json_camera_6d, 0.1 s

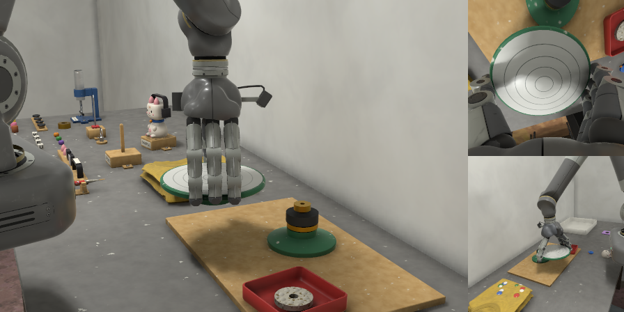R -36 42 1035, 1 99 16, 7 16 -98, 152, tips 0 -105 167, 30 89 178, 0 94 175, -30 89 178. Camera 453, -1 -96 -28
{"arm": {"position": [-0.036, 0.042, 1.035], "rotation": [0.997, -0.026, 0.071, 0.074, 0.160, -0.984], "gripper": 0.152, "thumb": [0.000, -0.105, 0.167], "index": [0.030, 0.089, 0.178], "middle": [0.000, 0.094, 0.175], "ring": [-0.030, 0.089, 0.178]}}

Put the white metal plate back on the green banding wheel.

{"arm": {"position": [0.000, 0.030, 1.029], "rotation": [0.997, -0.030, 0.069, 0.072, 0.161, -0.984], "gripper": 0.152, "thumb": [0.000, -0.084, 0.176], "index": [0.030, 0.075, 0.183], "middle": [0.000, 0.081, 0.180], "ring": [-0.030, 0.074, 0.183]}}
